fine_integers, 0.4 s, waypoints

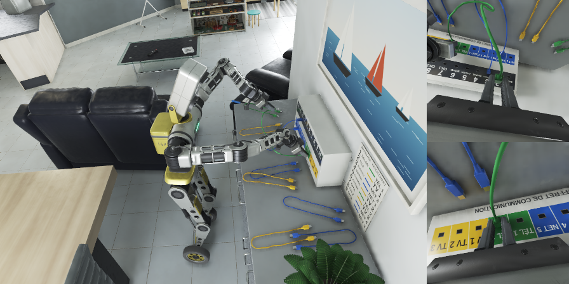R 680 47 1009, 63 10 -77, -17 98 -1, 15. L 496 228 1184, 70 13 -70, -17 98 1, 15. Base. Camera 452 -1068 2114, -18 72 -67, 98 15 -10
67969,4735,100884,-2204,24351,619,1490,49643,22835,118426,-2002,23417,956,1472,0,0,0

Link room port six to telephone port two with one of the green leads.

68426,4752,100759,-2263,24040,726,0,50028,22945,118200,-2007,23456,942,0,63,21,8
